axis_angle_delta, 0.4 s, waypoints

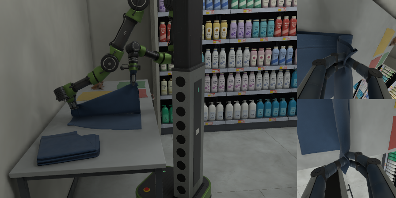R 231 111 1035, 18 -17 -97, 57 -78 25, 0, tips 0 -6 141, 12 8 144, -12 9 144. L 560 332 904, 23 -55 -80, 52 -63 58, 0, tips 0 8 142, 12 -8 144, -12 -9 145. Base. Camera -764 1481 1452, 52 -80 -30, -85 -53 -4

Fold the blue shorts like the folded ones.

right position: -1.5 2.1 -3.8; rotation: -0.77 -0.63 0.00 3.0; thumb: 0.0 1.7 -0.9; index: 0.0 -1.6 -0.8; middle: 0.0 -1.6 -0.8
left position: -0.6 0.8 -1.1; rotation: 0.81 -0.48 0.35 2.2; thumb: 0.0 -1.9 -1.1; index: 0.0 1.7 -0.8; middle: 0.0 1.8 -0.8
base: 0.0 0.0 0.0
